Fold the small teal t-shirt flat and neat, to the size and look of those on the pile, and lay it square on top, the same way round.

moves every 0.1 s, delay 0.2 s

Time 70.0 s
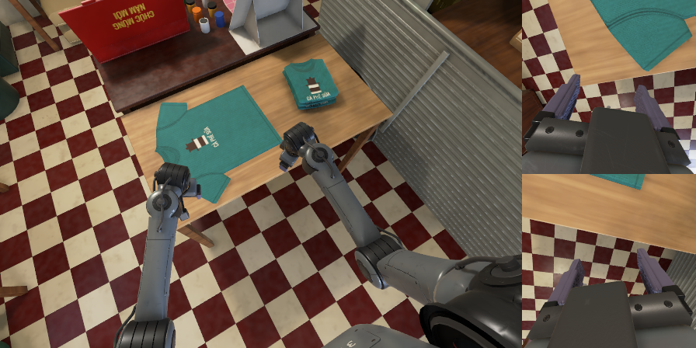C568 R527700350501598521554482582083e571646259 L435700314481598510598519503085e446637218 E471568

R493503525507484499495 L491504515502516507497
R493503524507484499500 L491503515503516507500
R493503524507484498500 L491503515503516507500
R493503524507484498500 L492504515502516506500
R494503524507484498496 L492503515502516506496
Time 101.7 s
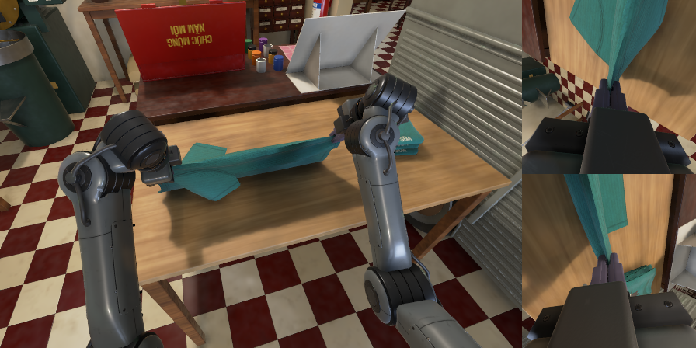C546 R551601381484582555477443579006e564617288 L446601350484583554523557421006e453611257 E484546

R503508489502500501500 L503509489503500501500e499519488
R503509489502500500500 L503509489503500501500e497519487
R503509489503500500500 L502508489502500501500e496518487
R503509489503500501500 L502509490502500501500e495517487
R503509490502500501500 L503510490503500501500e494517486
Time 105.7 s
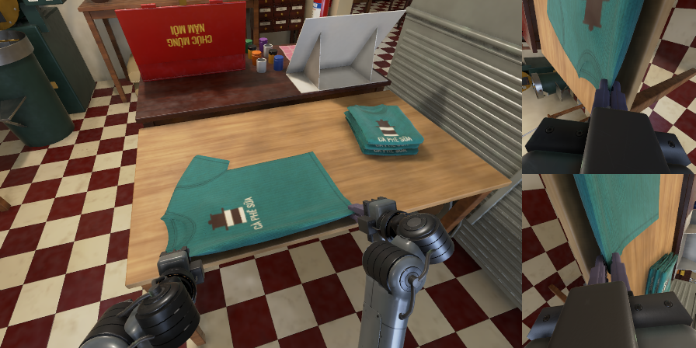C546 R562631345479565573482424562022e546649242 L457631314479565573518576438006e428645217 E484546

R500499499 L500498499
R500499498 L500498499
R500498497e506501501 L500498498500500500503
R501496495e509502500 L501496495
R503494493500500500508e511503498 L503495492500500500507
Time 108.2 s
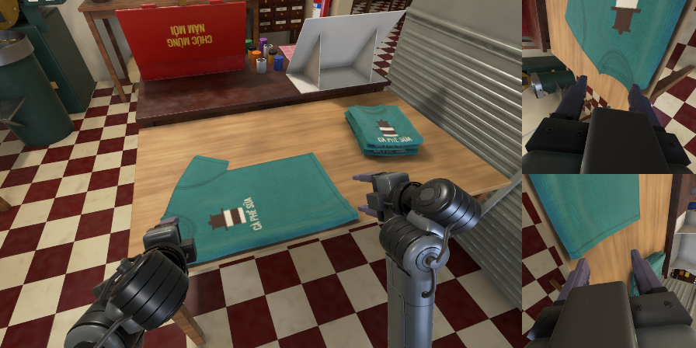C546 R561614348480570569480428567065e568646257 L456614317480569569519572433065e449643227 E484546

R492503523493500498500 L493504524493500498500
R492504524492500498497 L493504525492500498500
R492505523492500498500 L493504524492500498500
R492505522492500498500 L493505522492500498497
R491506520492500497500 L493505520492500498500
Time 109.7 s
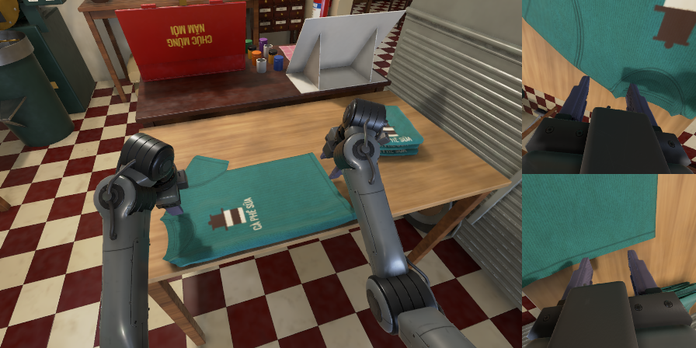C546 R549624378493596526473473592056e564617289 L446624348493596527527528408055e451614256 E484546

R497509510490500497500 L497508510490500497500
R497509508491500497500 L497508508491500497500
R497508507492500498500 L498508506492500498500
R498506505493500498500 L498507505493500498500
R499505504494500498500 L499506504494500498500
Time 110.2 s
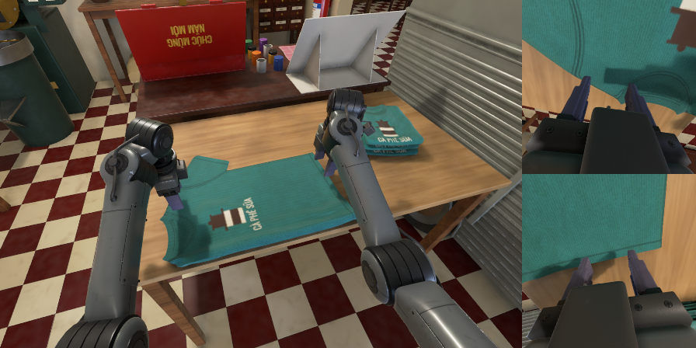C546 R548629384498600507472492596056e559603295 L445628353498600507527508404055e447598263 E484546

R499504503495500499500 L499504502496500499500
R499503501497500499500 L499502501497500499500
hold
L500500500
hold
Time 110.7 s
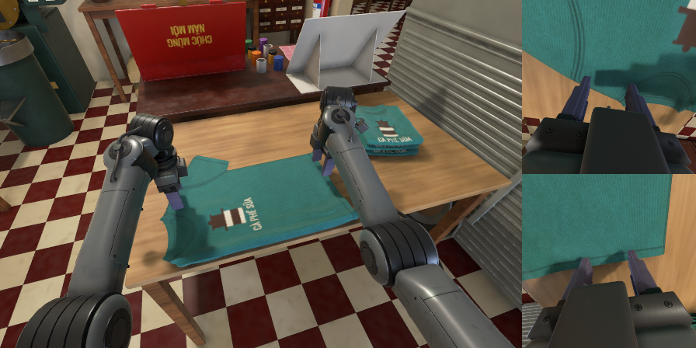C546 R547631385500600499472501596056e557595298 L444630354500600500528500404055e445587266 E484546

hold
hold
hold
R499503502 L500504499
R498507503 L500507499
R498508502 L499508499
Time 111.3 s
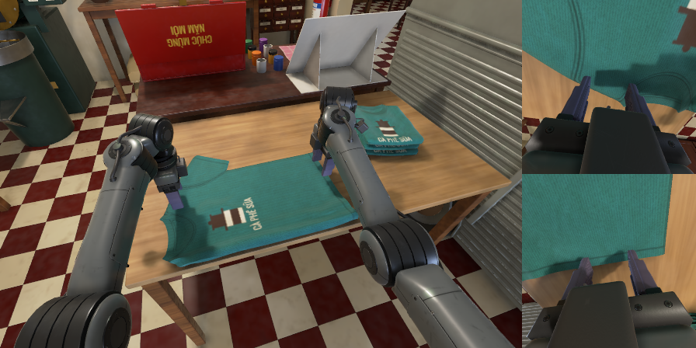C546 R547631385500600500472500596056e557594298 L444631354500600500528500404055e445588266 E484546

R500508501 L499508500
R500507500 L500507500
R500506500 L501506500
R500505500 L500505500
R500504500 L500504500
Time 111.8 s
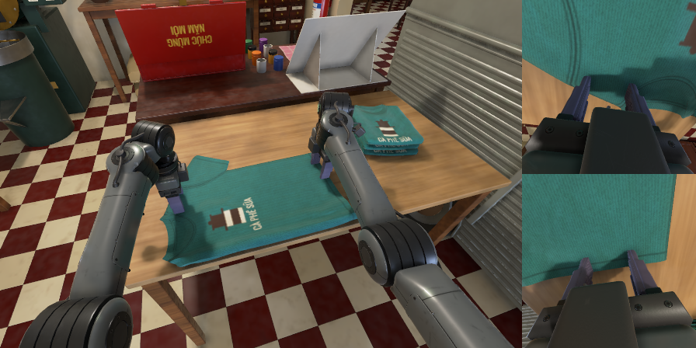C546 R546635386500600500472500596056e557595298 L444635354500600500528500404055e445590265 E484546

R500503500 L500503500
R500503500 L500504500
hold
hold
R500503499499500500494 L500504499500500500496
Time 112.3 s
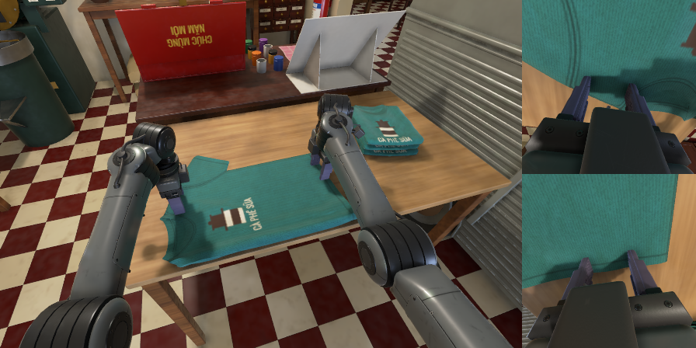C546 R546636386500600500472500596056e557595298 L444636354500600500528500404055e445590265 E484546

hold
L500504499500500500496
hold
hold
hold
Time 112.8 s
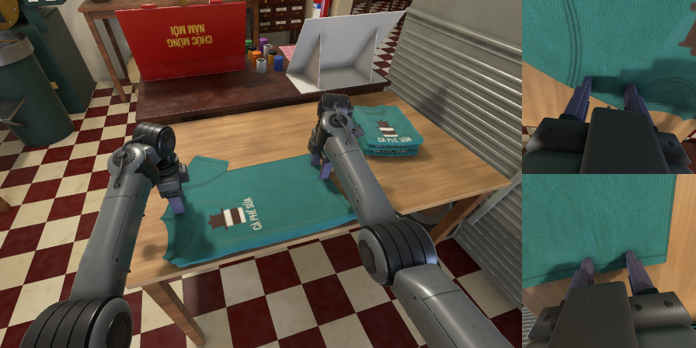C546 R546636386500600500472501596050e557594298 L444636354500600500528500404051e445590265 E484546

R500503498500501500496 L500504498499500500495
R501503497 L500504497
R501503496499500500495 L501504496500500500490
R501503495 L501504495
R501503495500500500496 L501504495500500500495
R501504495 L501504495
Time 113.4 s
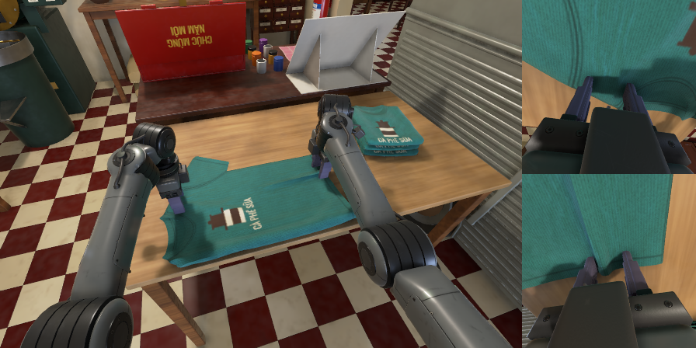C546 R547636385500600500472500596041e557596297 L444636354500600500528500404041e445592265 E484546

R501503495499500500495 L501504495499500500496
R502503495 L501504495
R502504495499500500496 L501504495499500500495
R502503495 L502504495
R501503495500500500495 L502504495500500500495
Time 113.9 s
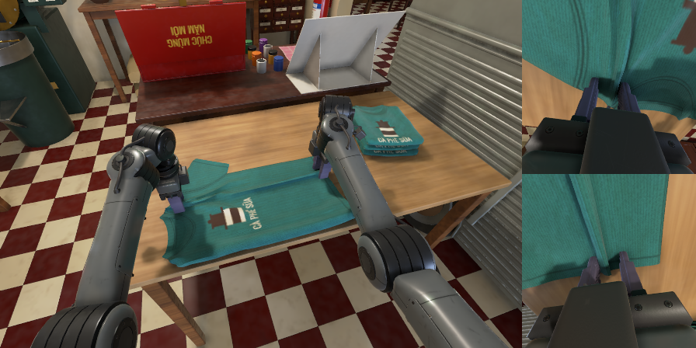C546 R547636384500600500472500596029e558599296 L445636352500600500528500404028e446595264 E484546

R501504495 L502504495
R502503495499500500495 L501504495499500500496
R502503495 L501504495
R502504495499500500496 L501504495500500500495
R502504495 L501504494
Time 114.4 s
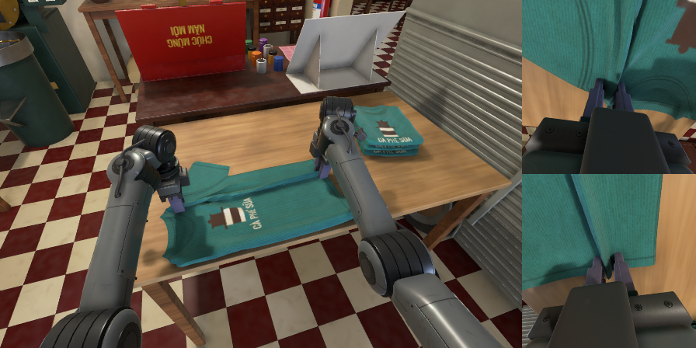C546 R547636383500600500472500596019e558601296 L445636351500600500528500404019e447597263 E484546

R501503495500500500493 L501504494499500500493
R501503494500500500493 L501504495499500500493
R501504495499500500495 L501504495
R502503494 L501504494
R502503493 L502504493
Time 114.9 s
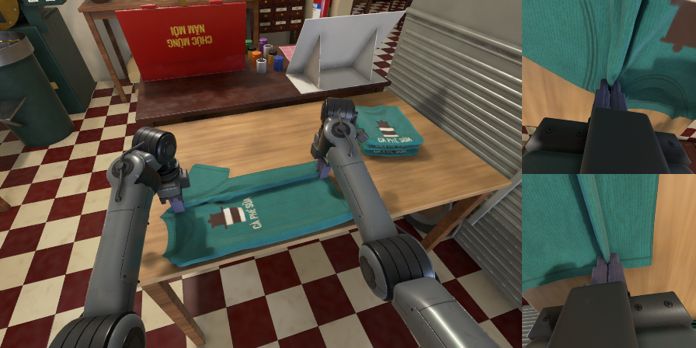C546 R548636381500600500472500596005e559603295 L446636350500600500527500404006e448600262 E484546

hold
hold
L500504497
hold
hold
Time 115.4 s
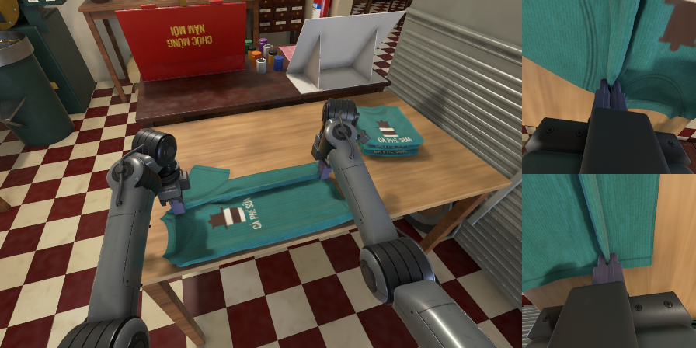C546 R548636380500600500472500596004e560605294 L446636348500600500528500404006e448602262 E484546

R501504497
Re500498500
Re500495500 Le499497499
Re499494498 L500505497e499495498
Re499493497 Le498493497
Re498491497 Le498491497
R500505498e498489497 Le498490497
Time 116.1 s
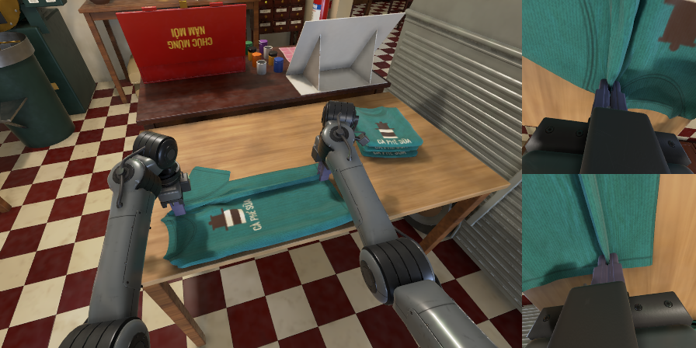C546 R548639380500600500472500596004e559605294 L446639348500600500528500404006e448602261 E484546

Re498488497 Le498488497
Re498487497 Le497487497
Re498486497 Le498486497
Re498485497 Le498485497
Re497485497 Le498484498
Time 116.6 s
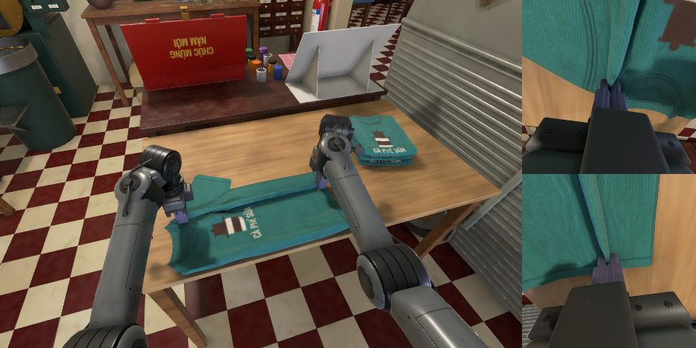C546 R548649380500600500472500596004e558607292 L446649348500600500528500404006e447605260 E484546

Re497485497 Le498485498
Re498486498 Le498486498
R500504498e498487498 Le498486499
Re498489499 L500504497e499488499
Re498491499 Le499491499
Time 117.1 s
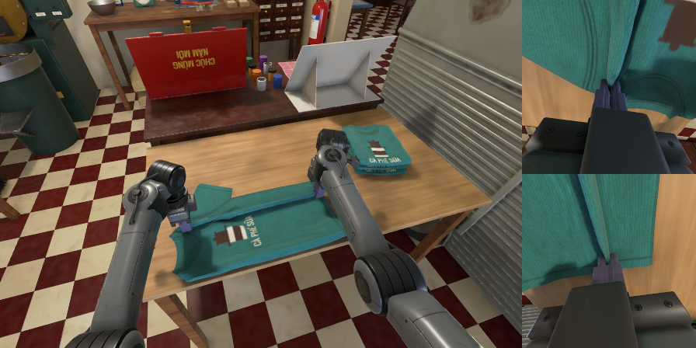C546 R548660380500600499472501596004e557610291 L446660348500600500527500404006e445606259 E484546

Re499493499 L500504498e500493499
R501503497 Le500496500
hold
hold
hold
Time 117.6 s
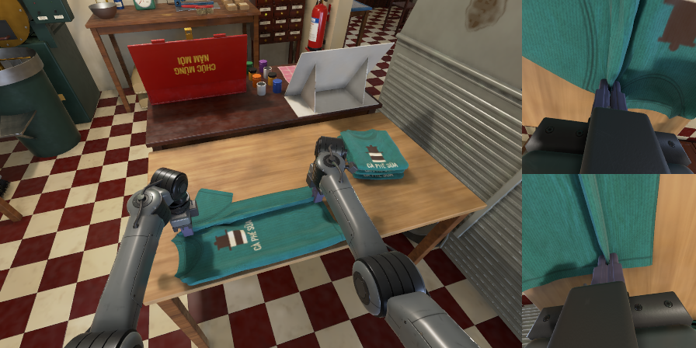C546 R548664380500600500472500596004e557611291 L446664348500600500527500404006e445607259 E484546

R500502497500500500500 L500503497
R501501497 L500501497501499500500
R501499497501500500500 L500499497
R501496497502500500500 L500497496501500501500
R501494498502500501500 L501494497502500501500
